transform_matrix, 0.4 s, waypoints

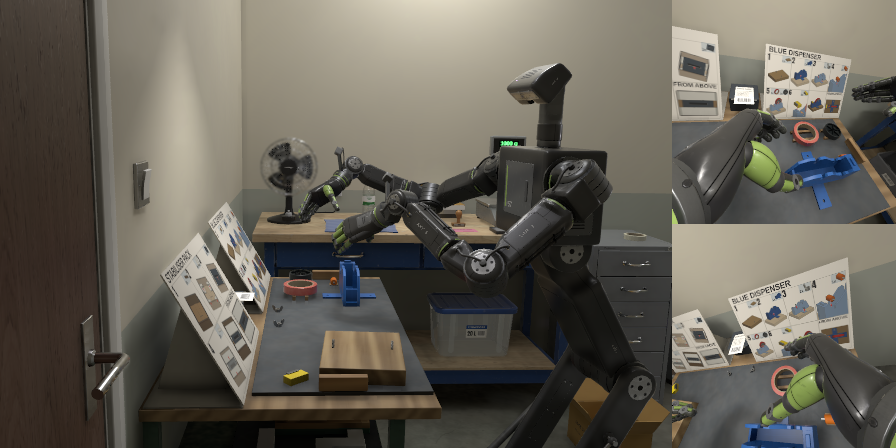R 587 -376 263, 13 79 -59, 92 -32 -22, 96, tips 15 -12 123, 21 106 124, 4 106 125, -13 107 122, -28 104 102. L 521 -128 220, -6 -74 -67, -100 3 5, 70, tips 15 -4 124, 21 -90 125, 4 -90 125, -12 -90 122, -27 -91 109. Base. Camera 851 1553 556, -16 -97 -17, -99 16 2
right matrix: 0.361 0.923 0.131 0.587 0.519 -0.316 0.794 -0.376 0.775 -0.219 -0.593 0.263; gripper: 0.096; thumb: 0.015 -0.012 0.123; index: 0.021 0.106 0.124; middle: 0.004 0.106 0.125; ring: -0.013 0.107 0.122; little: -0.028 0.104 0.102
left matrix: 0.016 -0.998 -0.057 0.521 -0.669 0.032 -0.742 -0.128 0.743 0.050 -0.667 0.220; gripper: 0.070; thumb: 0.015 -0.004 0.124; index: 0.021 -0.090 0.125; middle: 0.004 -0.090 0.125; ring: -0.012 -0.090 0.122; little: -0.027 -0.091 0.109
base: 0.000 0.000 0.000

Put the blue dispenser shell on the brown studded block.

right matrix: 0.361 0.923 0.131 0.586 0.519 -0.316 0.794 -0.376 0.775 -0.219 -0.593 0.263
left matrix: -0.051 -0.995 -0.082 0.509 -0.671 0.095 -0.735 -0.218 0.740 0.017 -0.673 0.196; little: -0.027 -0.092 0.108
